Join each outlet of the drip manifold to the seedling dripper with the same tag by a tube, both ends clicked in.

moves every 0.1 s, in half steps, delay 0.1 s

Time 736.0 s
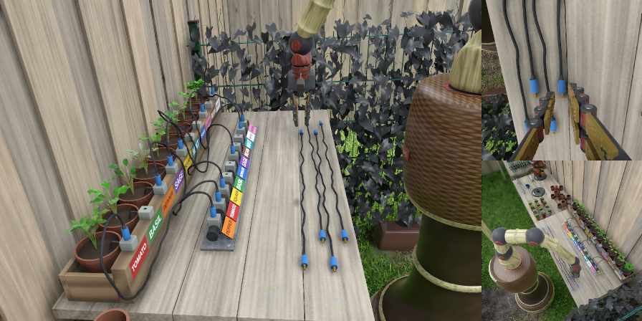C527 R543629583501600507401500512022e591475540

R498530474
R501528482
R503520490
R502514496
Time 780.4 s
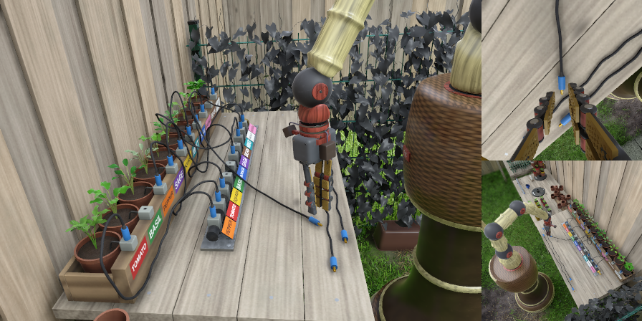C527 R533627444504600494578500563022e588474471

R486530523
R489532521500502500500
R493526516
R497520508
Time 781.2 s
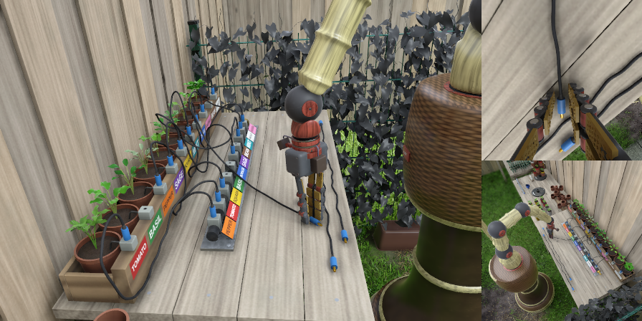C527 R530636449505600494579500561022e582481472

hold
R502500502500500502478
hold
hold
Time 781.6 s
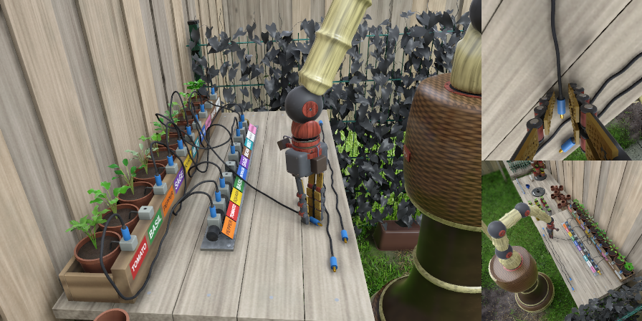C527 R530637449504600495580500561022e583481471

hold
hold
hold
hold
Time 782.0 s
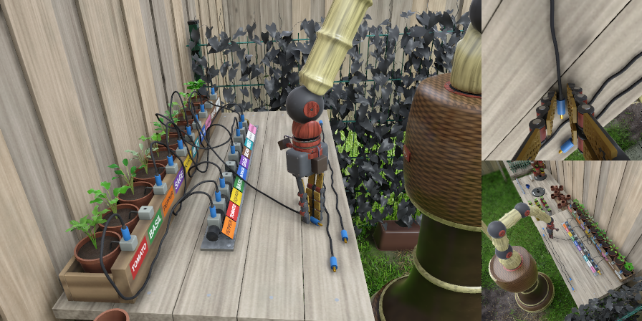C527 R530637449504600495580500561014e582481472

hold
hold
hold
hold
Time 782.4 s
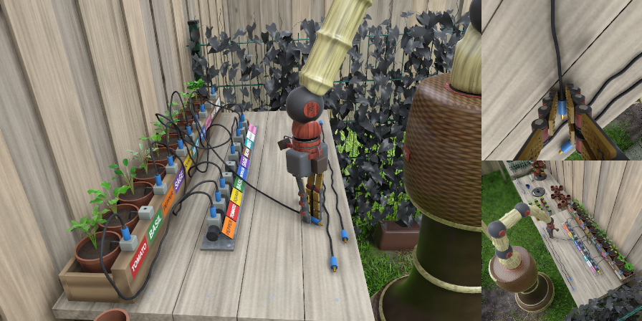C527 R530637449504600495580500561012e583481472

hold
R500492500
R500484500500500500500
R497468508506500504500
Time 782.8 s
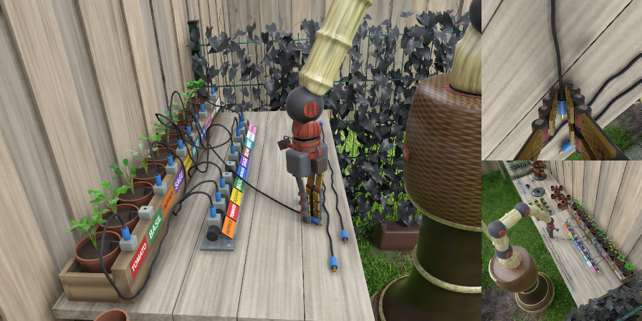C527 R530636449504600495579500561012e583480472

R491452519513498511500
R482442531525494520500
R475442544536492527500
R466442552544492533500
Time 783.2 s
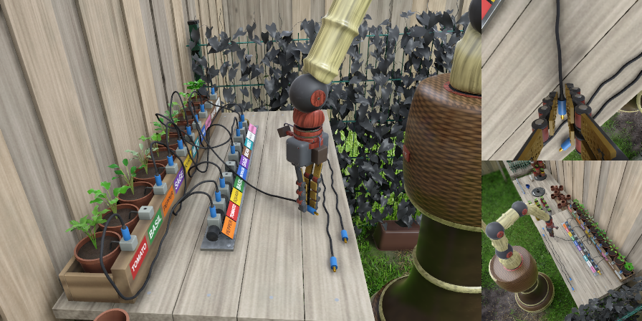C527 R527627454494600507578500563012e590473471

R460444557547490539500
R456446561549490543500
R453452567553490548500
R449456573555488552500
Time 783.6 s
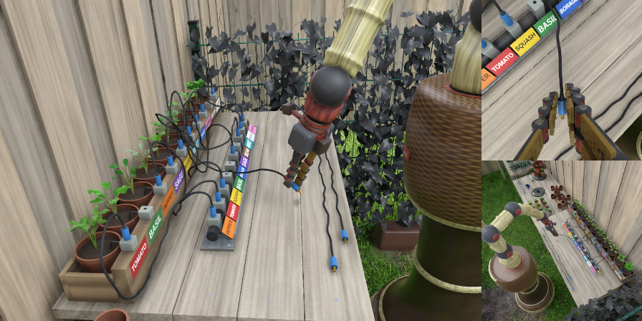C527 R518616466467587537573499568012e600476469

R447470577554488554500e495566480
R445482578554488556500e456572469
R443496578552488556500e426588467
R443504576548488555500
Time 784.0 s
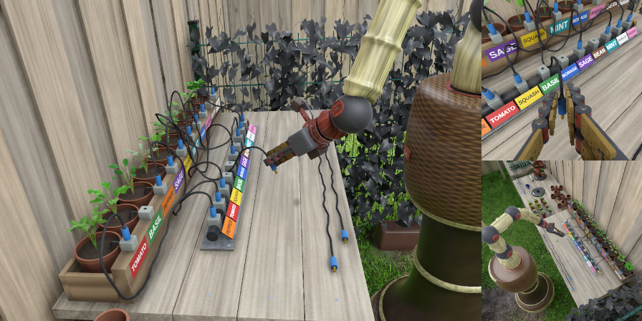C527 R507611481437550560568498573012e594489465

R445506574543488549500
R445504570533490540500
R447506567522494528500e432580525
R448506559511496515500
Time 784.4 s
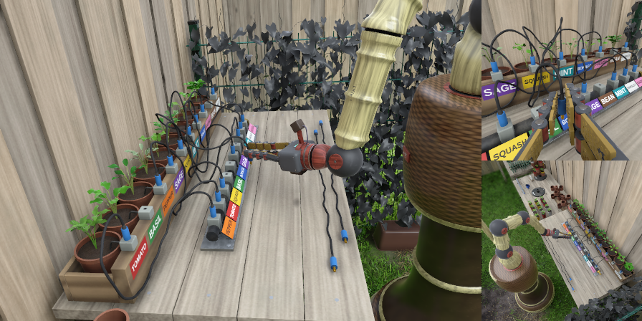C527 R494613496423510563564498577012e582510468

R451506547
R459502537
R472500528
R483498519
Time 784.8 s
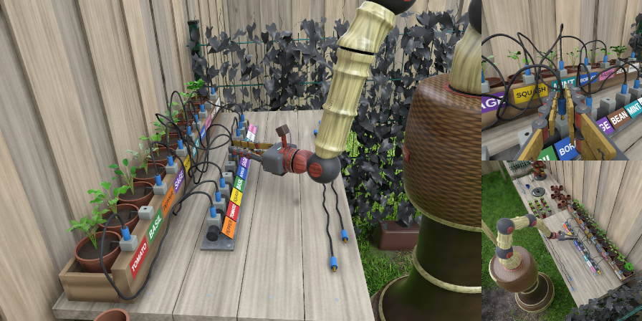C527 R484614505422505563563498578012e576514473

R493498510
hold
hold
R502502502
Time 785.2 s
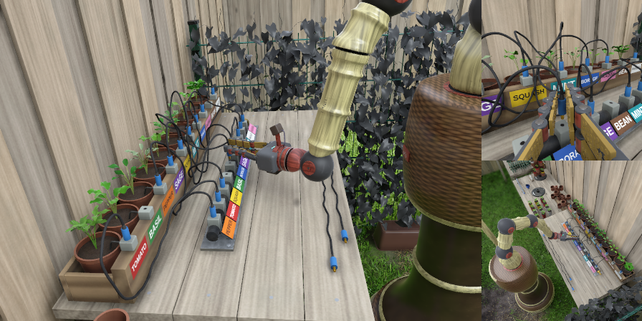C527 R482615506422506563563498578012e575515474

R502510502
R502518502
R502522502
R504520502
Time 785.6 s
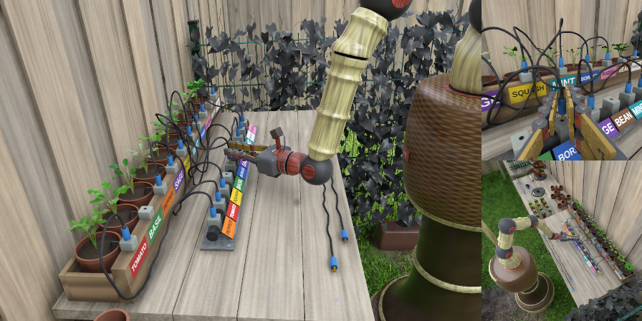C527 R482619506422505563563498578012e574518474

R506516502498500498500
hold
hold
hold
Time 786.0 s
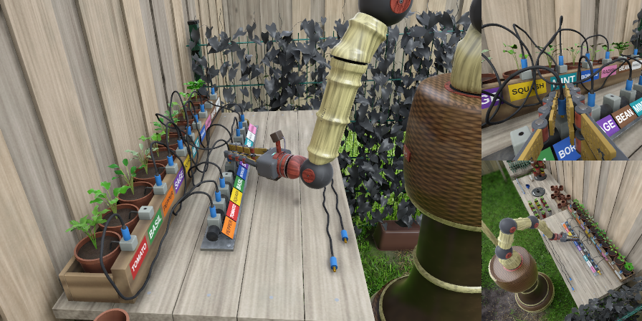C527 R482620506422505563563499578012e574520474

R506516504498500496500
R508524505
R510534505496500494500
R512540505
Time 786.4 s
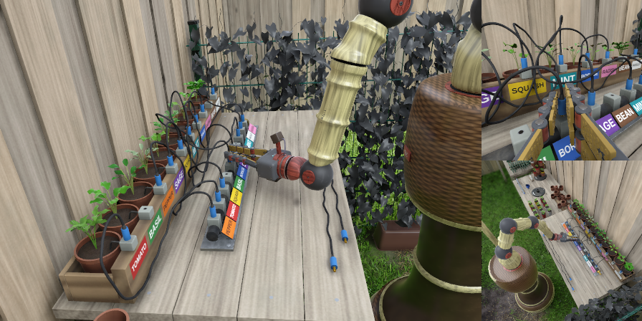C527 R482620506422504563563499578012e573521473

hold
R512538507
hold
R510526505
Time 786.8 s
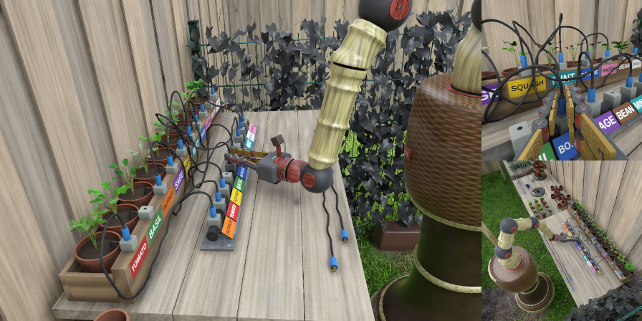C527 R482622506422504563563499578012e573523473

R508514503498498494500
R504500502500498498500
R502494500500500500500
R502490500
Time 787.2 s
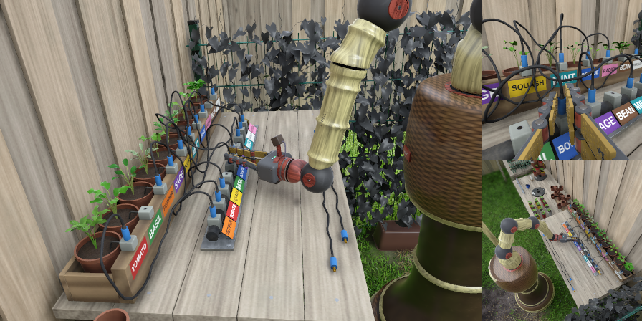C527 R482622506422503563563498578012e573522473

hold
R502494500
hold
hold
R504496502
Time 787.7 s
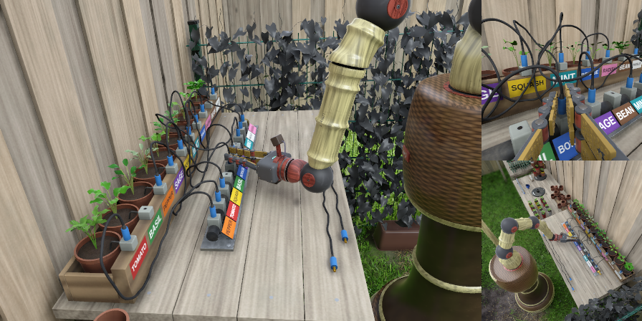C527 R482622506422504563563498578012e573522473

hold
hold
hold
R502496502
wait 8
R502496502500500500510
hold
hold
hold
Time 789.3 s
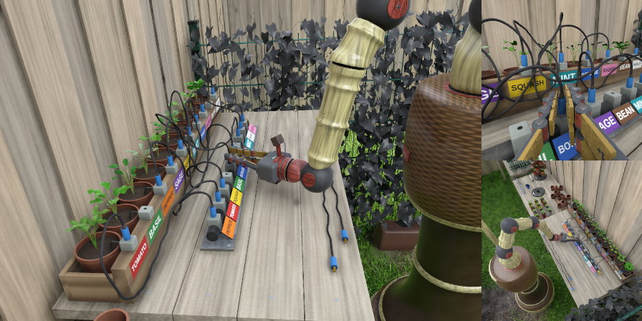C527 R482622506422504563563498578014e573522473

hold
hold
R506496498
R510492495
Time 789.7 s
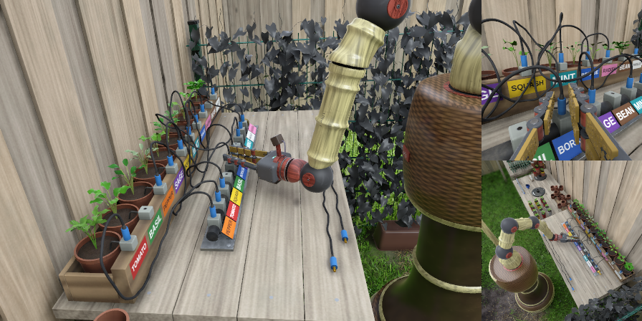C527 R482622506422504563563498578022e573522473

R521482487
R534468476498500500500
R545458463494502496500
R554450450487508487500
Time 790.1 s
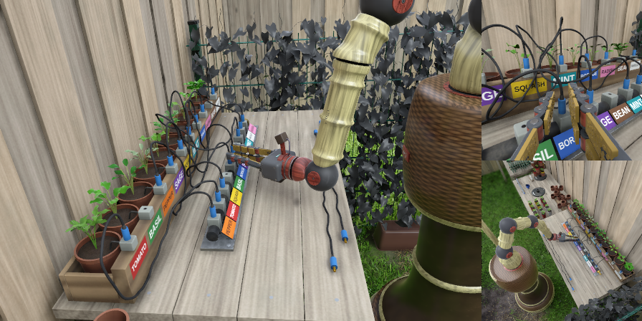C527 R487618502422505562562498578022e577515470

R554450438478514474500
R551456429463520459500
R545466425451526451500
R541472423441530448500
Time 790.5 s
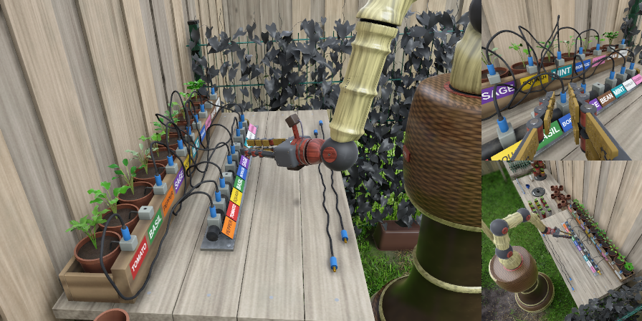C527 R498609489433534566570499571022e587489463

R539478420437530450500
R538478416437530454500
R540480413437530458500
R545488403442530466500
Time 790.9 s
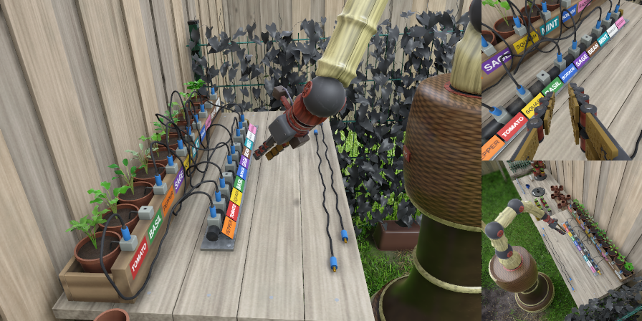C527 R506605472465578553583500555022e589468465

R549496393450530473500
R554510385459530479500
R556518380467528486500
R558524378473528490500
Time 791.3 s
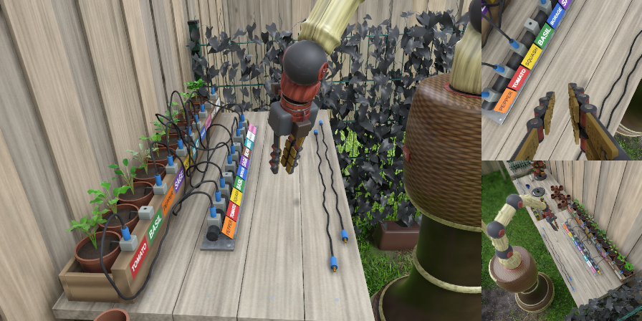C527 R517606450489595529593500536022e589464462

R558524378472530492500
R554528385472530494500
R549534395472530494500
R544544407472528496500
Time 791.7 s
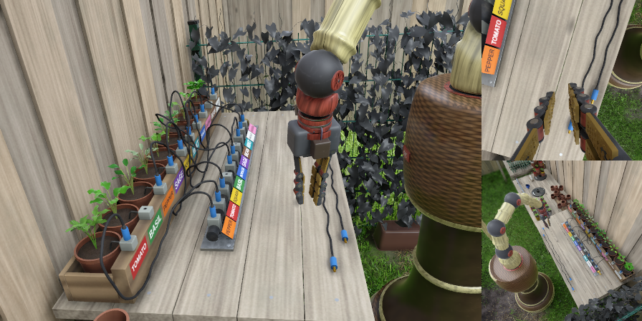C527 R528612425498599513599500516022e589467454

R537550420474526498500
R530548440478522499500
R521540457482516499500
R512526477488510501500
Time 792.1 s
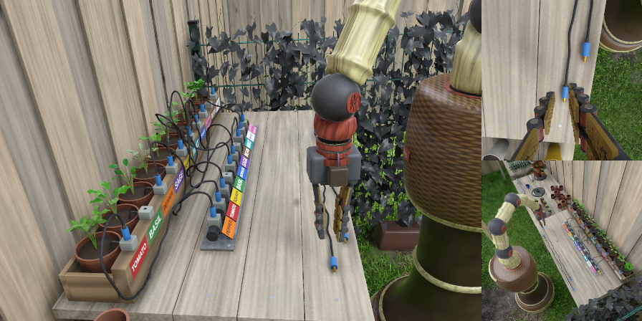C527 R535622409500600498600500499022e588472450

R507516490
R502506496496502500500
hold
hold
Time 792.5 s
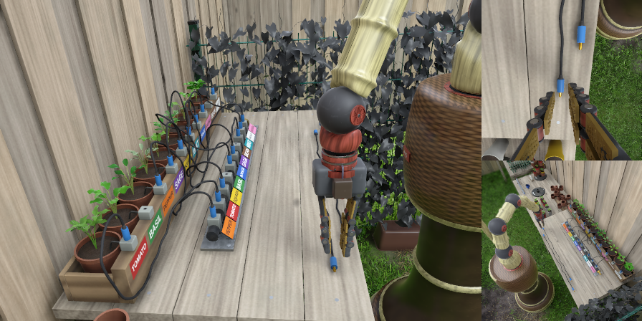C527 R536626407500600494600500496022e588474449

R502496502
R502498504
R503504508500502500500
R503514516500506500500
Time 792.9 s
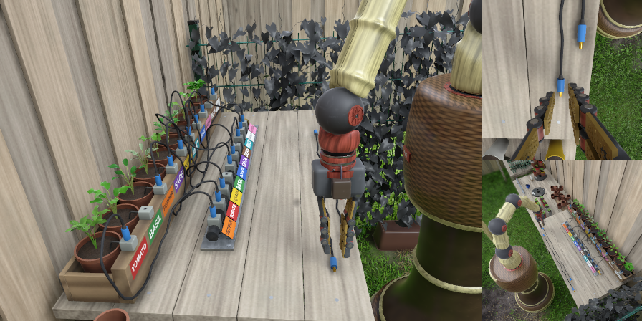C527 R536627407500600493600500495022e588474449

R502528524500510500500
R502538526500510502500
R503536520500506502500
R503526512
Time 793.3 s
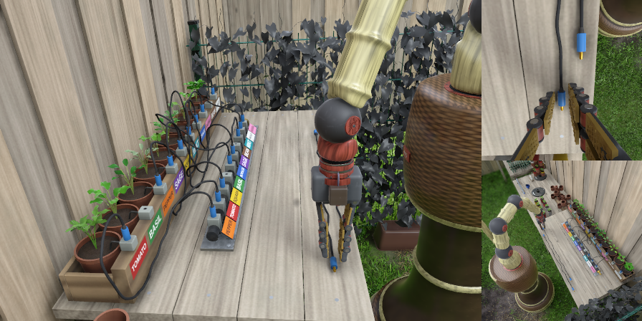C527 R536634412499600493599500489022e585478450

R504514504
R504508502
hold
hold
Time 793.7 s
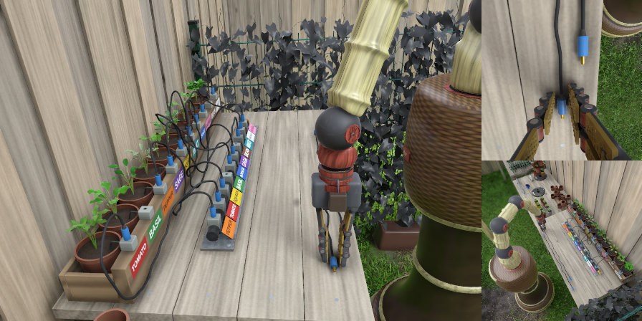C527 R536636412499600494599500489022e584480449

R502500502500500500478
hold
hold
hold
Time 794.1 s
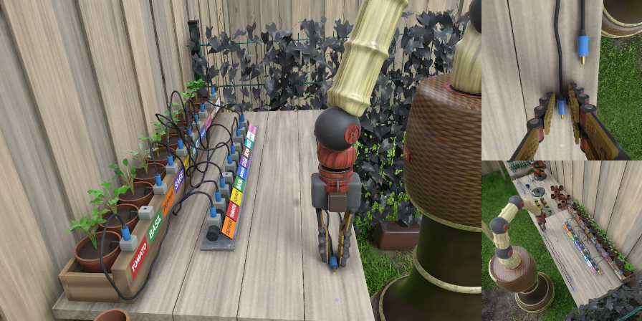C527 R536637412500600494599500489022e584480449

hold
hold
hold
hold
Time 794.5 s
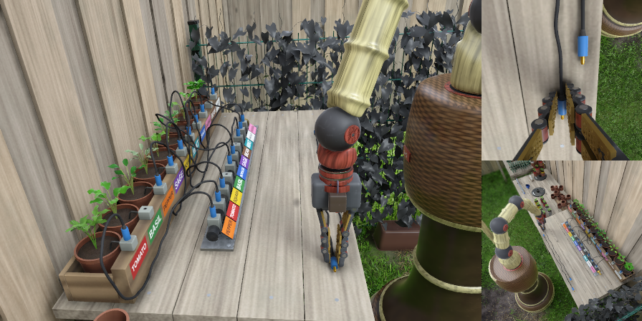C527 R536637412500600494599500489013e584480449

hold
hold
hold
hold
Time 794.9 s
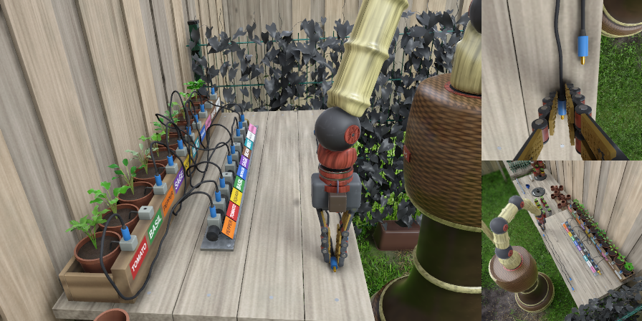C527 R536637412499600494599500489012e584480449

R502492502
R502482502
R494464504502496500500
R482442505508486499500
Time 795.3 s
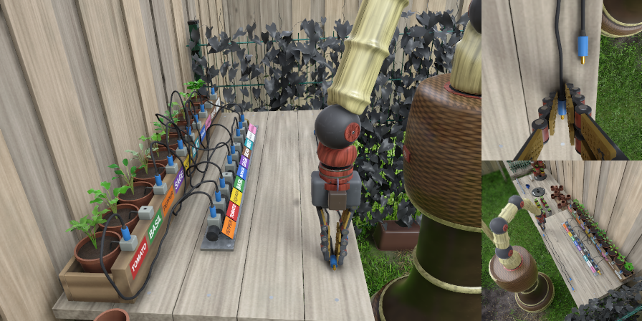C527 R536634412499600494599500490012e585478450

R462422505516474499500
R441408506524464502500
R425402509530454504500
R415398512536448506500
